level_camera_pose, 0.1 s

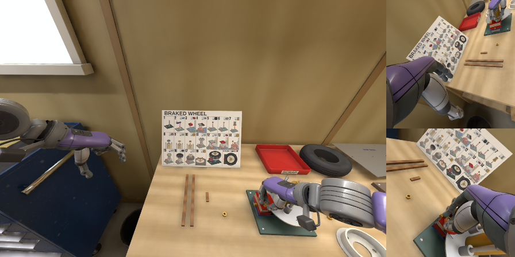R 254 456 233, 0 100 1, -33 -1 94, 5, tips 15 34 125, 25 57 126, 5 53 125, -11 43 55. L -263 306 268, 0 100 0, -72 0 -69, 75, tips 15 -2 125, 24 -92 126, 7 -92 126, -10 -40 66. Base. Head 1 33. Camera 1373, 0 54 84, 100 0 0
R563614308500600501467499594005t500500500i500500500m500500500r500500500 L434576317500600500428500431075t500500500i500500500m500500500r500500500 B500500500 E500500

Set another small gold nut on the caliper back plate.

R563614308501600500456500590008t500499500i499501500m500503500 L434576317500600500428500431074r500500499 E501499
